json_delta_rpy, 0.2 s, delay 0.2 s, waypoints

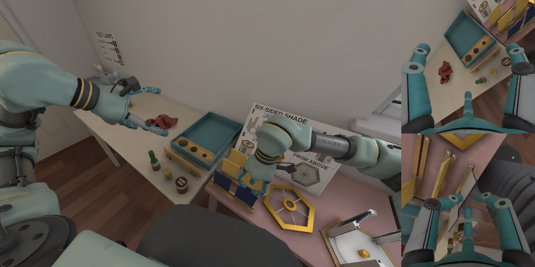R 382 -69 150, -7 2 -100, -94 33 7, 26, tips 0 -21 147, 18 11 147, -18 10 146. L 381 279 373, 66 -31 -68, -54 -83 -15, 142, tips 0 82 147, 71 -41 147, -71 -41 147. Base. Camera 105 28 606, 71 23 -66, 31 -95 0

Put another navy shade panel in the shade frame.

{"right": {"position": {"x": -4.8, "y": -1.6, "z": -10.0}, "grip": 0.17, "thumb": {"thumb_x": 0.0, "thumb_y": 0.5, "thumb_z": 0.2}, "index": {"index_x": -1.0, "index_y": -1.0, "index_z": 0.0}, "middle": {"middle_x": 1.0, "middle_y": 0.0, "middle_z": 0.0}}, "left": {"position": {"x": 0.1, "y": -0.6, "z": 0.1}, "rotation": {"roll": 0.1, "pitch": -0.1, "yaw": 0.0}}, "base": {"forward": 0.2, "left": 0.6, "turn_left": 0.1}}
